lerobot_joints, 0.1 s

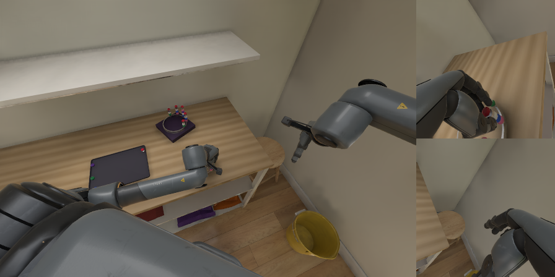R joints 69 70 -65 118 -125 81 -98, 520 -144 1074, 0 0 -100, 96 -28 0, 96, tips 17 -13 122, 29 106 123, 6 107 125, -18 107 121. L joints 2 42 -45 119 0 -65 57, 467 148 865, -1 -1 -100, -100 5 1, 20, tips 17 -29 124, 25 -65 125, 6 -64 124, -13 -40 67. Torso joints 752. Camera 120 28 1501, 58 23 -78, 36 -93 0
{"right_j1.pos": 69.4, "right_j2.pos": 70.4, "right_j3.pos": -65.0, "right_j4.pos": 118.4, "right_j5.pos": -125.4, "right_j6.pos": 81.3, "right_j7.pos": -97.7, "right_grip.pos": 100, "right_thumb_x.pos": 16.9, "right_thumb_y.pos": -12.7, "right_thumb_z.pos": 121.9, "right_index_x.pos": 29.1, "right_index_y.pos": 106.0, "right_index_z.pos": 123.5, "right_middle_x.pos": 5.6, "right_middle_y.pos": 107.0, "right_middle_z.pos": 124.6, "right_ring_x.pos": -18.0, "right_ring_y.pos": 106.8, "right_ring_z.pos": 121.1, "left_j1.pos": 2.2, "left_j2.pos": 41.8, "left_j3.pos": -45.3, "left_j4.pos": 118.6, "left_j5.pos": -0.1, "left_j6.pos": -65.1, "left_j7.pos": 57.2, "left_grip.pos": 20, "left_thumb_x.pos": 17.0, "left_thumb_y.pos": -28.8, "left_thumb_z.pos": 123.9, "left_index_x.pos": 25.2, "left_index_y.pos": -65.4, "left_index_z.pos": 125.0, "left_middle_x.pos": 5.6, "left_middle_y.pos": -64.3, "left_middle_z.pos": 124.1, "left_ring_x.pos": -13.1, "left_ring_y.pos": -40.4, "left_ring_z.pos": 66.7, "t1.pos": 752.1}

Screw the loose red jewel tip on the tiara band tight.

{"right_j1.pos": 69.4, "right_j2.pos": 70.4, "right_j3.pos": -64.9, "right_j4.pos": 118.4, "right_j5.pos": -125.4, "right_j6.pos": 81.3, "right_j7.pos": -97.8, "right_grip.pos": 100, "right_thumb_x.pos": 16.8, "right_thumb_y.pos": -12.7, "right_thumb_z.pos": 121.9, "right_index_x.pos": 29.1, "right_index_y.pos": 105.9, "right_index_z.pos": 123.5, "right_middle_x.pos": 5.6, "right_middle_y.pos": 107.0, "right_middle_z.pos": 124.6, "right_ring_x.pos": -18.0, "right_ring_y.pos": 106.8, "right_ring_z.pos": 121.1, "left_j1.pos": 1.9, "left_j2.pos": 27.8, "left_j3.pos": -45.0, "left_j4.pos": 112.9, "left_j5.pos": -15.4, "left_j6.pos": -84.3, "left_j7.pos": 76.5, "left_grip.pos": 20, "left_thumb_x.pos": 17.1, "left_thumb_y.pos": -28.9, "left_thumb_z.pos": 123.9, "left_index_x.pos": 25.0, "left_index_y.pos": -65.3, "left_index_z.pos": 125.0, "left_middle_x.pos": 5.6, "left_middle_y.pos": -64.4, "left_middle_z.pos": 124.1, "left_ring_x.pos": -13.2, "left_ring_y.pos": -40.5, "left_ring_z.pos": 66.3, "t1.pos": 751.5}
